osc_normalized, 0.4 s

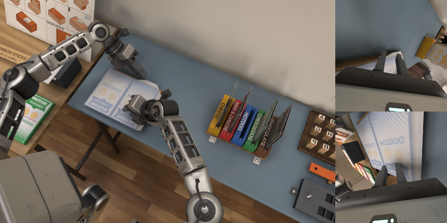R 471 126 44, -13 67 -73, 16 -71 -68, 23. L 608 197 45, 14 -65 -74, 16 -73 67, 27. Base. Camera 254 -224 906, 32 26 -91, 63 -77 0

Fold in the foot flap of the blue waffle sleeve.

[0.000, 0.000, 0.000, 0.000, 0.000, 0.000, 0.53, 0.016, -0.035, -0.044, 0.000, 0.000, 0.000, 0.51, 0.000, 0.000, 0.000]
